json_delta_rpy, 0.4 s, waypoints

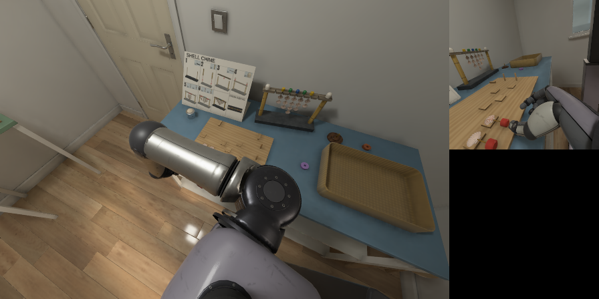R 379 -279 854, 10 -86 -50, -99 -13 3, 15, tips 13 20 104, 13 60 105, 5 36 62, -9 34 56. Base. Head -55 58. Camera 91 -58 1491, 30 -43 -85, -82 -57 0

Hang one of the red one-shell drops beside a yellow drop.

{"arm": {"position": {"x": -0.9, "y": -0.3, "z": -4.5}, "rotation": {"roll": 0.1, "pitch": -0.2, "yaw": 0.1}, "grip": 0.20, "thumb": {"thumb_x": 0.1, "thumb_y": -0.4, "thumb_z": 0.0}, "index": {"index_x": -0.2, "index_y": 0.5, "index_z": -0.2}, "middle": {"middle_x": -0.1, "middle_y": 0.0, "middle_z": 0.1}, "ring": {"ring_x": 0.8, "ring_y": 0.0, "ring_z": -0.2}}, "base": {"forward": -0.2, "left": -0.1, "turn_left": 0.0}}
